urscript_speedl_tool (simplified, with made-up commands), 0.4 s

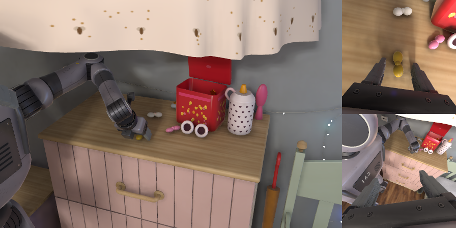R -315 239 487, 8 59 81, 95 -30 12, 94. L -114 596 1011, 21 76 62, 94 1 -33, 60. Camera 615, 0 45 89, 100 0 0

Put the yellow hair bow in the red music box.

right: speedl(in_tool([0.000, 0.000, 0.000, 0.00, 0.00, 0.00]), a=5)
right: rq_move(0)
left: speedl(in_tool([0.000, 0.000, 0.000, 0.00, 0.00, 0.00]), a=5)
left: rq_move(255)
